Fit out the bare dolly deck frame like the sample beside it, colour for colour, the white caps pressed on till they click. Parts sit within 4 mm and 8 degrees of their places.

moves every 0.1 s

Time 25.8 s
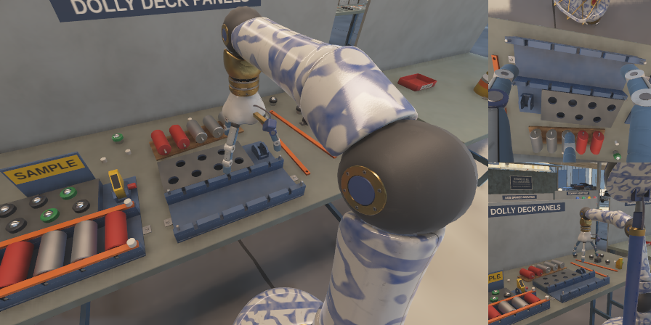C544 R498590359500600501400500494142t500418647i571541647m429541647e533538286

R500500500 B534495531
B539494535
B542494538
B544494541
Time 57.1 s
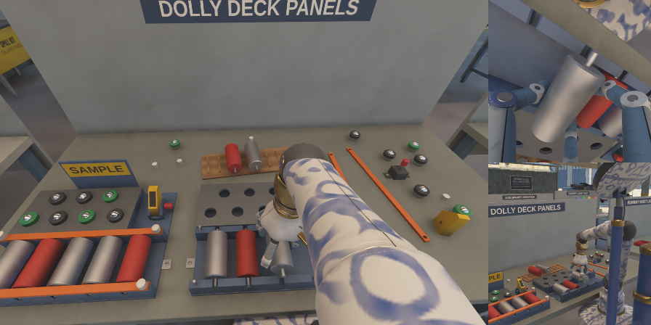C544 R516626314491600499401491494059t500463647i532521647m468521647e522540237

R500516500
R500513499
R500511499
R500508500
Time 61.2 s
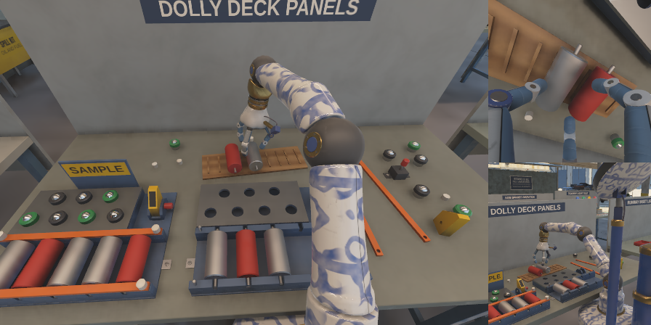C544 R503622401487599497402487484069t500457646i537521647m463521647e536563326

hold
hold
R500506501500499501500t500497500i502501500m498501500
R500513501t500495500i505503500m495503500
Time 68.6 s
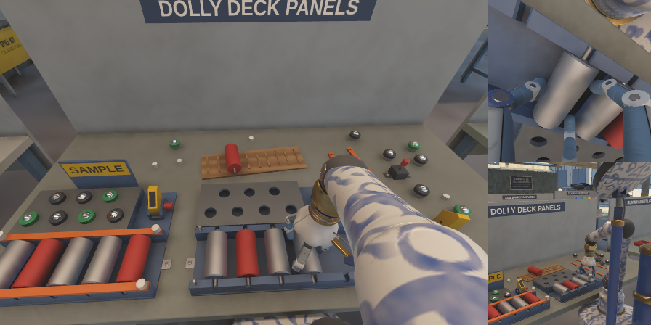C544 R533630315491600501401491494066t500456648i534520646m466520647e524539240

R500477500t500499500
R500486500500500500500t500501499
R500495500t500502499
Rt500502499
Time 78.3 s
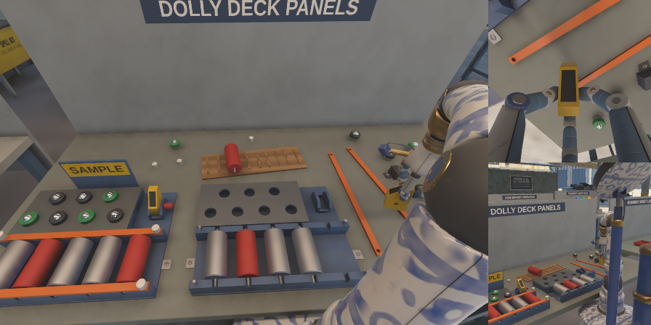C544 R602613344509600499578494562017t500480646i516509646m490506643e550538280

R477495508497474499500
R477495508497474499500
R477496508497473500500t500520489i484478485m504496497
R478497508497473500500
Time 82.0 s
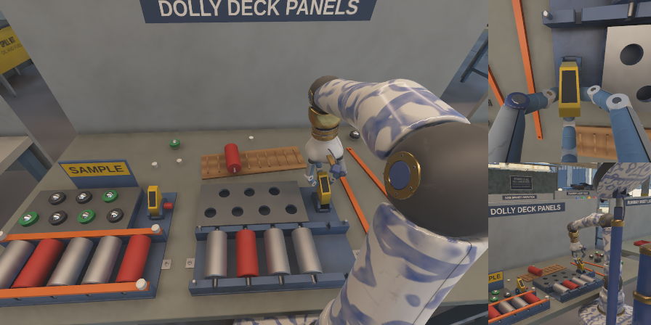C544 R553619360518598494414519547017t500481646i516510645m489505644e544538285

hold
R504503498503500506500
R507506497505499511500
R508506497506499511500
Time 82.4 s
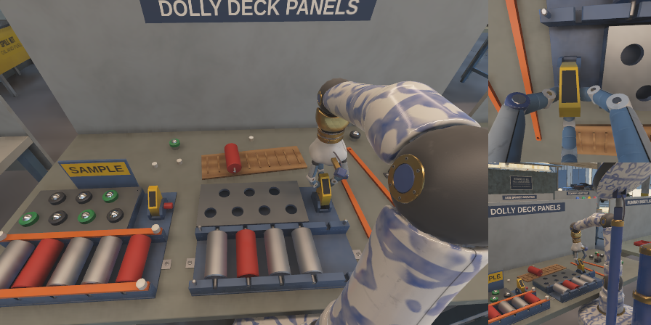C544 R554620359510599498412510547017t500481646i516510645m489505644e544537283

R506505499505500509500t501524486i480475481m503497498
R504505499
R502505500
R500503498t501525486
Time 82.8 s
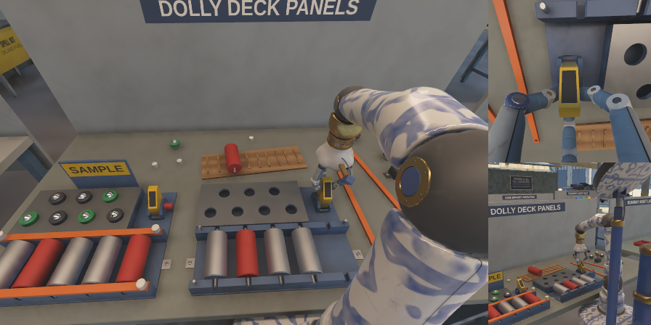C544 R556622359502600502412501547017t500481645i516510645m489505644e544537281

R500501496
R500502499498500500500t501525485i479475480m504497498
R500505503495500500500t501525486i479475481
R500507505493500500500t501525486
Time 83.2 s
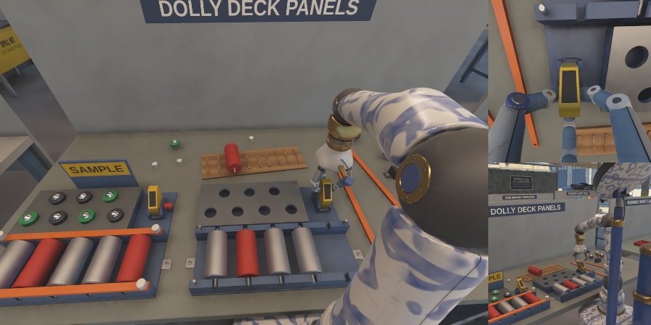C544 R556624359502600499412502547017t500481645i515510645m489505644e545538283

R500506505493500499500t501525485
R500503503495500499500t501525486m503497499
R500501501t501525486
Rt501525486
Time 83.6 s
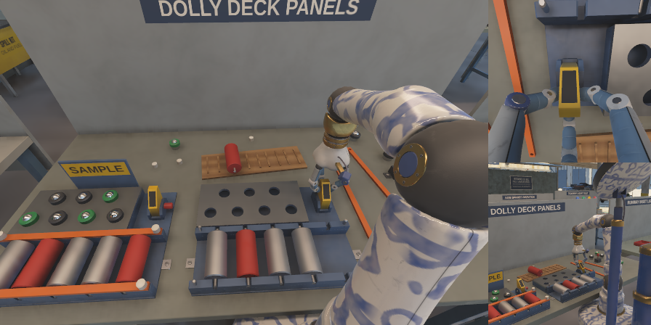C544 R556626360503600491412506546017t500481645i515510645m489505644e548540288

Rt501525486m504498498
Rt501519490i481483486m503498498
R500501500t500507498i494493497m501499500
Rt500499500i501500500m499500500
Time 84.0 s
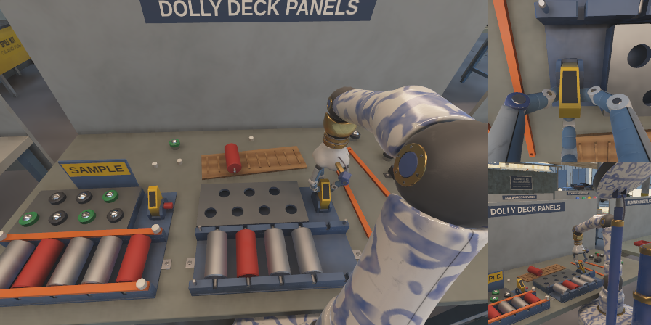C544 R556626360503600492412506546018t500481645i515511645m489505644e548540288

Rt500499500m499501500
Rt500499499i502500500m498501500
Rt500498499i502500500m498502500
R500498500t500495500i505502500m493504501
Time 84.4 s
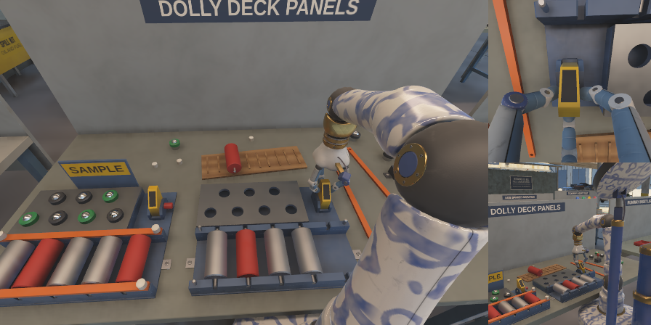C544 R556626360503600491412506546023t500477646i518512646m487506644e548540288

R500488500t500490500i509504500m489507501
R500478500t500493501i507503501m490507502
R500474500t500498501m493505502
R500476500m496503501
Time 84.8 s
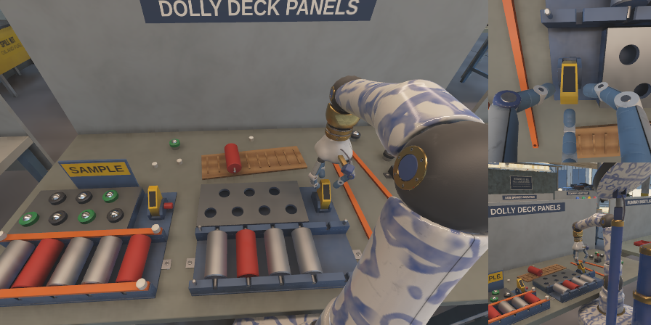C544 R556619360503600492412506547042t500469646i525515647m476514646e547539287

R500486500t500501500
hold
hold
hold
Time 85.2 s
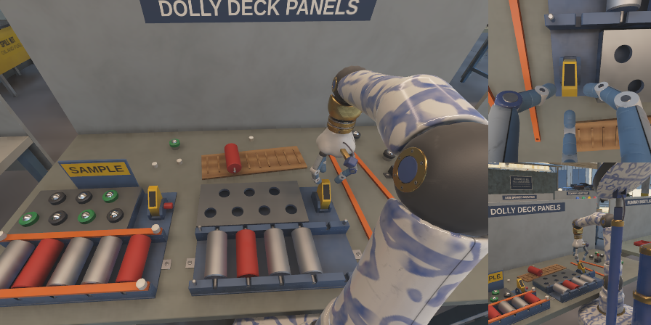C544 R556615360503600492412506546043t500470646i525515647m474515647e547539286

R500496500t500497500i503501500m497501500
R502493500t500496500i504502500m496502500
R510492501500503500500
R521494501501508500500t500498500
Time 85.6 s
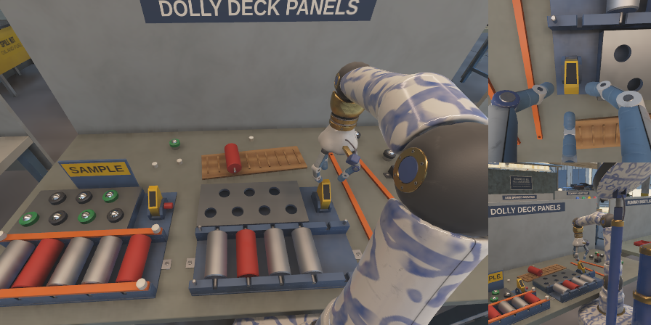C544 R558613360503600492412506548050t500467646i529517647m471516647e547539286

R539497503502514500500
R555499504502519499500
R564503504502522498500
R566507504502523498500
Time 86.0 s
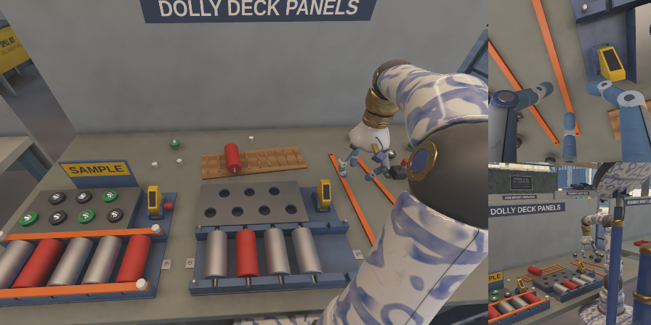C544 R579612362501600494428505569052t500466646i529517647m470517647e553541289

R566510504502523498500
R566512504502523499500
R566513504503523499500e534519515
R566515504503523498500
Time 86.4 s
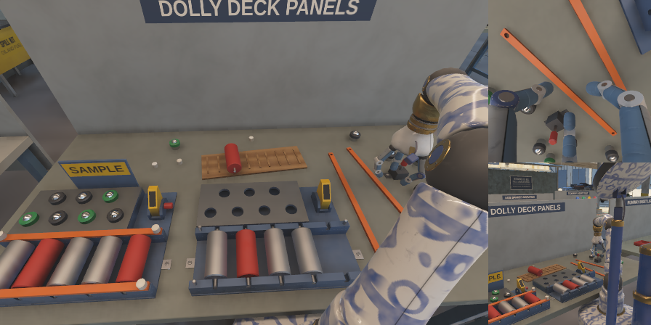C544 R608617364500600496456503590052t500466646i529517647m470517647e567548297

R565515504502523498500
R561515505502522499500
R547515504502517499500
R529514502501510499500
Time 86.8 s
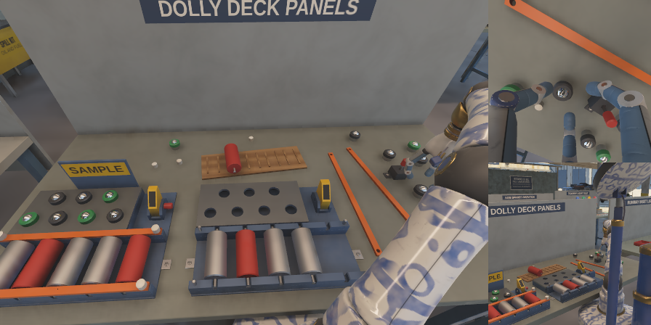C544 R632624366500600499486501599052t500466646i529517647m470517647e580561304

R513511501501505499500
R504509501
hold
R499501500
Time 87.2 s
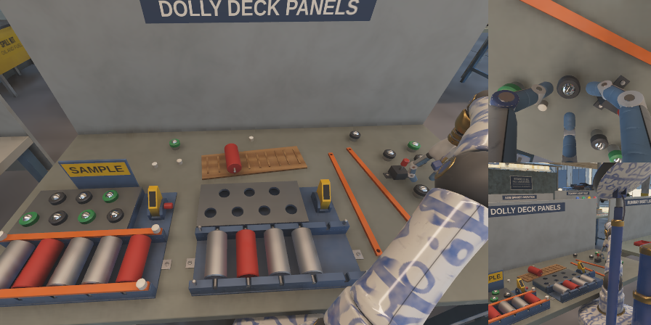C544 R636627366500600500490500600052t500466646i529517647m470517647e583563305

hold
hold
R500509500t500502500i497498500m503499500
R500517499t500505500i495497500m504498500
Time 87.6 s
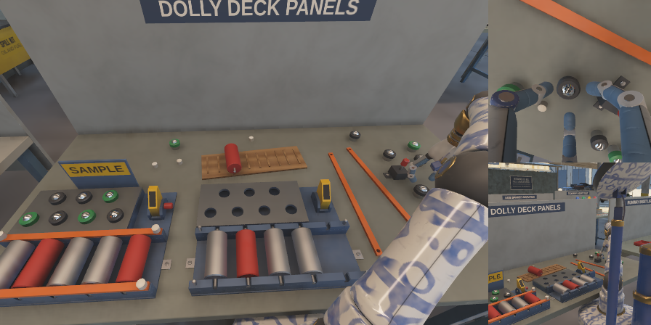C544 R636629366501600500490500600051t500466646i529517647m471517647e583563305

R500518499m504498500
R500514499t500505500i495497500m504497500
R500509500t500505500i495497500m504497500
R500504500t500505500i495497500m504498500
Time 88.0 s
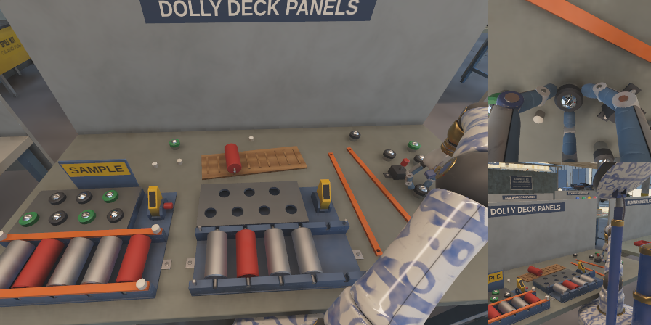C544 R636635366501600500490500600040t500472646i524514647m475514647e583563305

Rt500499500i498499500m504498500
Rt500503499i495497498m505497498
Rt500510496i487492493m513492494
Rt500518493i479488489m520489490
Rt500518492i478488488m521488488
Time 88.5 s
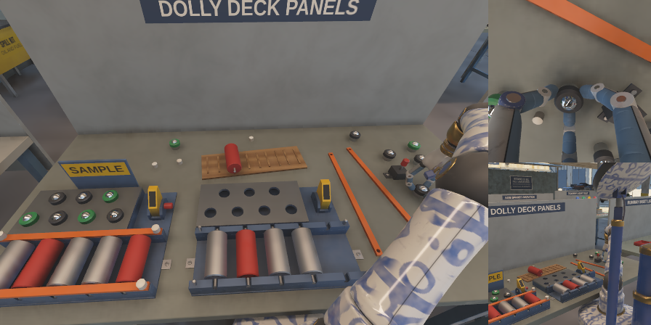C544 R636636366501600500490500600034t500474646i521512646m478513646e583563305

Ri479488489m521488489
hold
Rt500516493
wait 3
R500491499
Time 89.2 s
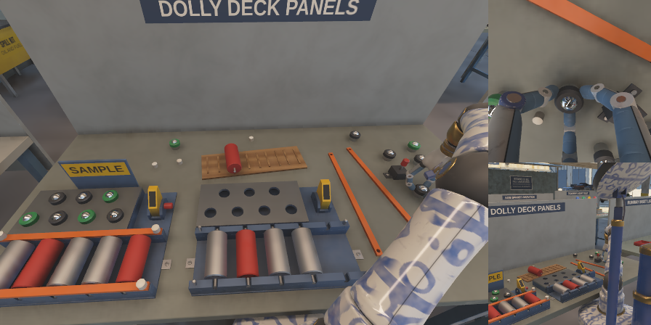C544 R636636366501600500490500600033t500475646i520512646m478513646e583564305

R498483499
R490480499
R479478500
R460477499
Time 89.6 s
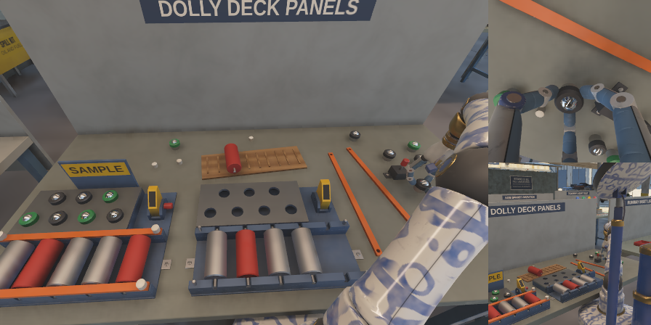C544 R632628366501600500490500600033t500475646i520512646m478513646e580559304

R444476498
R436476497
R434477497
R434478497
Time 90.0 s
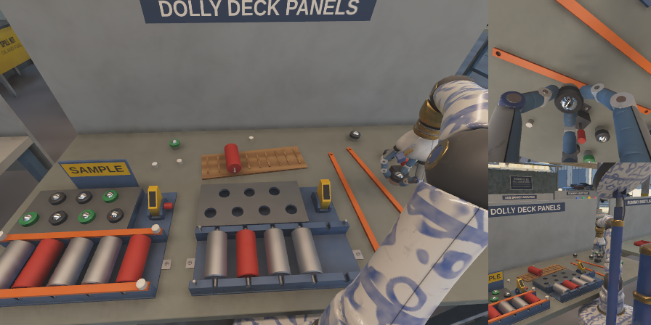C544 R606618364501600500490500600033t500475646i520512646m478513646e563546295

R434479497
R433481497
R433483497i480487489m520487489
R434486497
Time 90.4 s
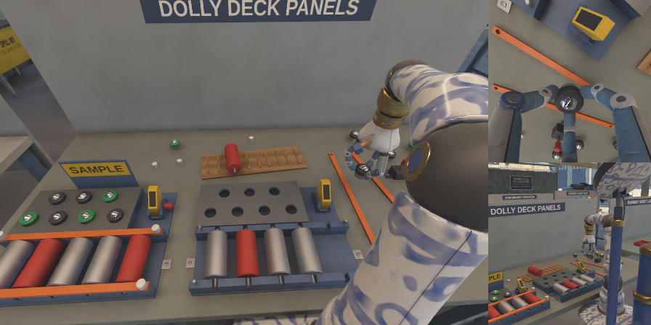C544 R581611363501600500490500600033t500475646i520512646m478513646e549539287

R434489497
R433493498
R433498498
R433503498
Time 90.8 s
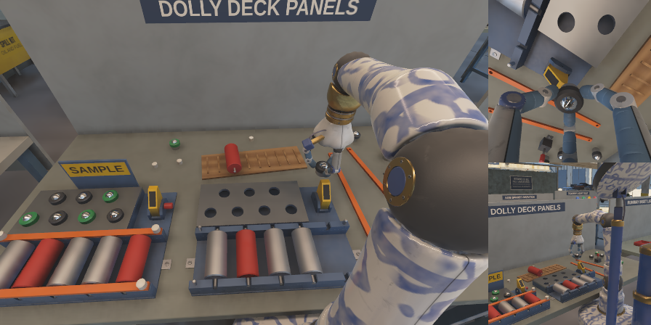C544 R548608361501600500490500600033t500475646i521512646m478513646e541537281

R434506497
R434510497
R434512497t500517493i480490490m520485489
R433513497
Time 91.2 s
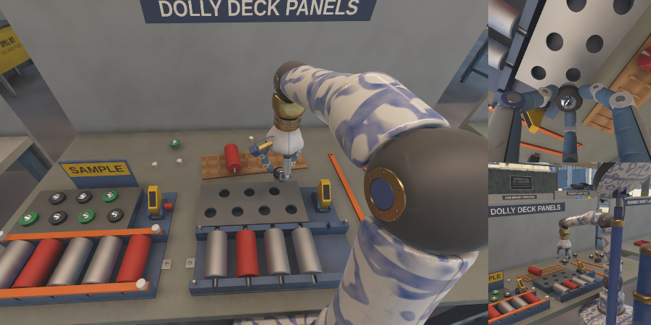C544 R519612360501600500490500600033t500475646i520511646m478514646e536537282

R434514497e496505518
R435515498
R439514498m519484489
R452512498
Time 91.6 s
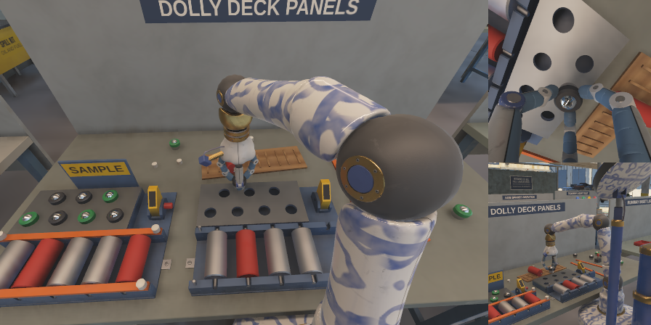C544 R495617358501600500490501600033t500474646i520511646m478513646e533540291

R470511499
R487508500
R496504500
R500501500
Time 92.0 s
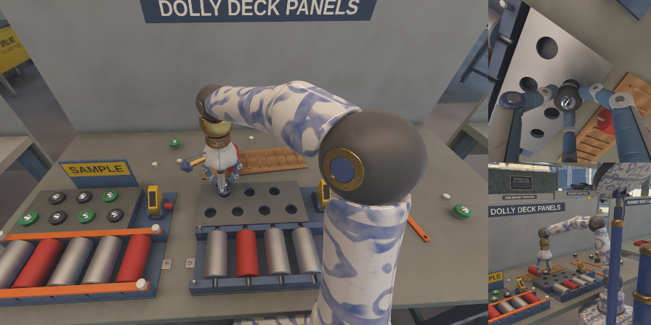C544 R483622358500600500490500600033t500474646i519511646m478513646e531541295

R501500500i481491491m519484489
hold
hold
R500501503500500499500
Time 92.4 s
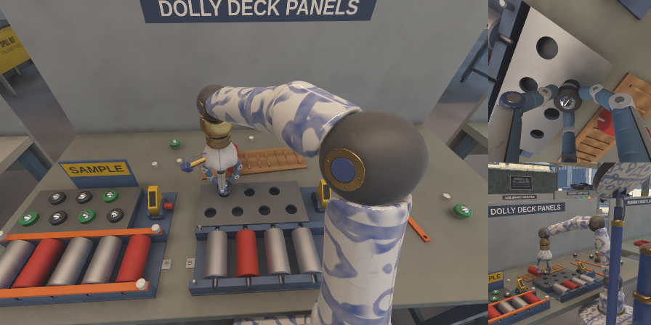C544 R484622358500600500490500600033t500474646i518511646m477512646e531541295

R499504505
R499506504i484490491m521485488
R500507501
R500509499
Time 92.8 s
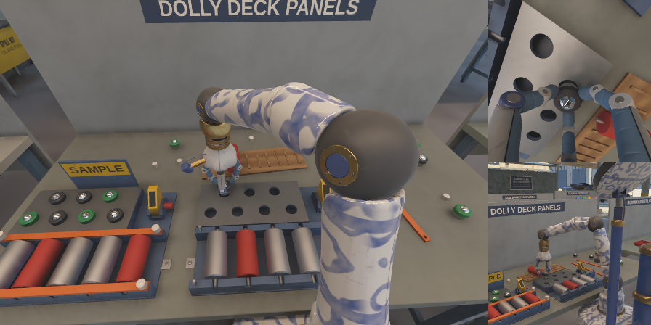C544 R483625359501600500490500600033t500474646i518511646m476512646e531542297

R500510499
R500509500
R500507500
R500504500
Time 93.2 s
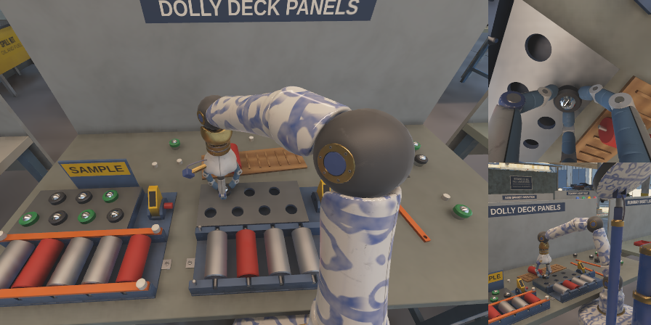C544 R483629359501600500490500600033t500474646i518511646m476512646e531543298

hold
hold
hold
R500500500t500509496i492495496m511492495
Rt500501500i499500500m501500500
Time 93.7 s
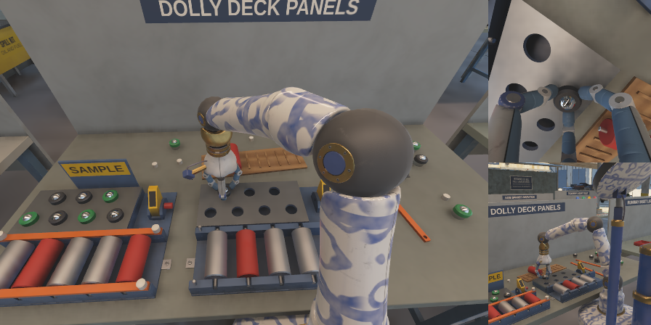C544 R483629359501600500490500600034t500474646i518511646m476512646e531543299

Rt500499500i501500500m499500500
Rt500499500i501501500m499500500
Rt500498500i501501500m499500500
R501500500t500498500i502501500m498501500
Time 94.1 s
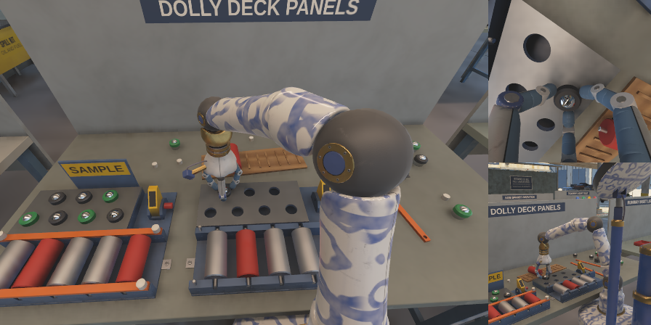C544 R483629359501600500490500600038t500471647i520513646m474513647e531543299

Rt500492500i510505500m493505500
R500500500t500493500m495504500
hold
Rt500501499i502501500m501501499
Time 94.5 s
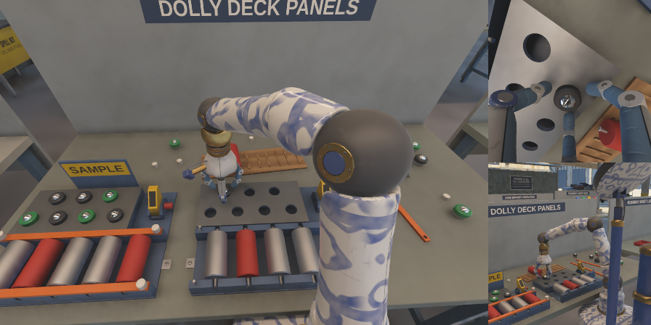C544 R483630359501600500490500600054t500464647i530517646m469517647e531543299

R500492500t500496500i505503501m496503500
R500482500t500490500i510506500m491506500
R500479502500497500500t500488500i511506500m489506500
R501482506500492500500
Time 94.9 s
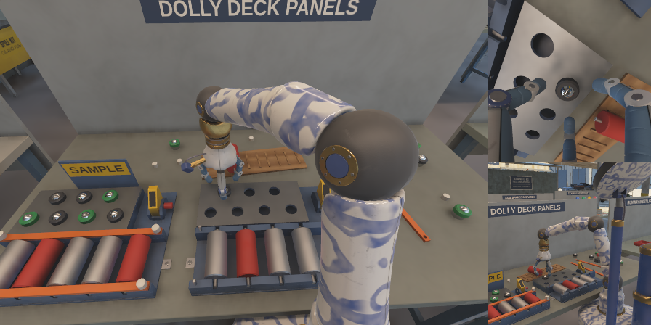C544 R483623360501600500487500599075t500454647i539523647m461522647e531542297

R501486513500485501500
R501489519500478502500i502501500
R502492523500474503500
R502494524500472503500
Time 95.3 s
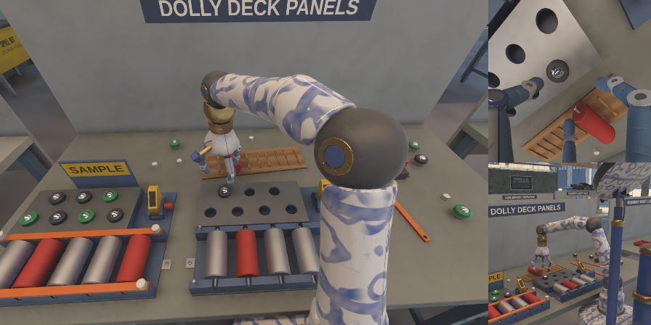C544 R484618368498600500454499589079t500452646i541524647m458524647e532544302

R501496525501471503500
R502498525501472503500
R502499524501472503500e507515523
R501501524502472503500e507516523
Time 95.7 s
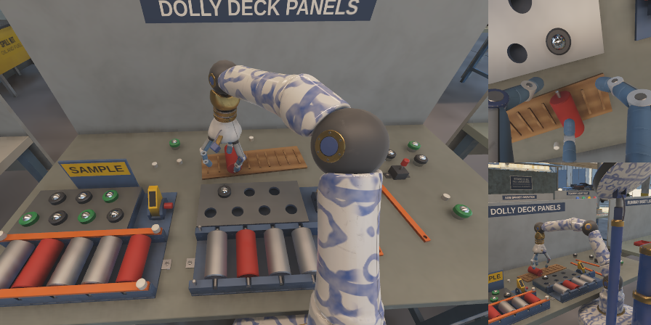C544 R484617379494600499421496562080t500452646i541524647m458524647e534550312

R502502524502472503500
R502502524502472503500
R501504524503472503500
R501505524503471503500
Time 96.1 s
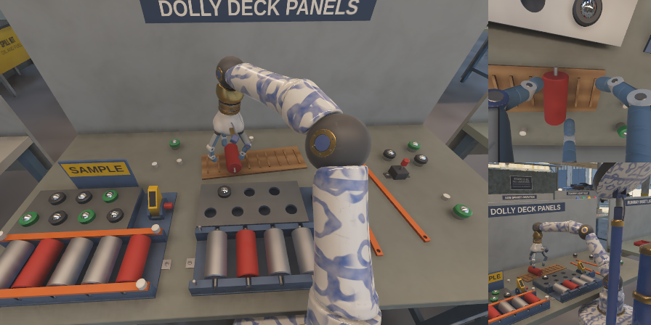C544 R485619389490600498403491523080t500452646i541524647m458524647e536558322

R501505523503472503500
R502506523503473503500
R501506519503478503500
R501506512503486502500
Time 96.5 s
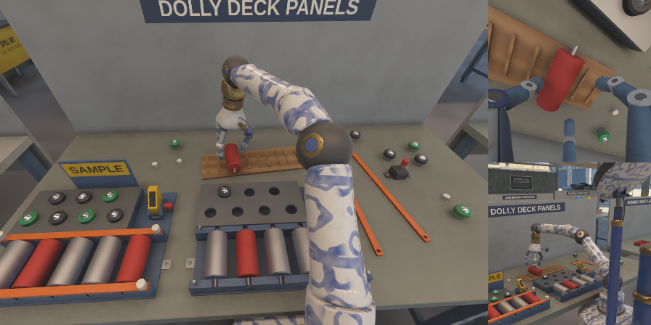C544 R485621398487599498402486487080t500452646i541524647m458524647e535567330

R500503506502493501500
hold
hold
hold
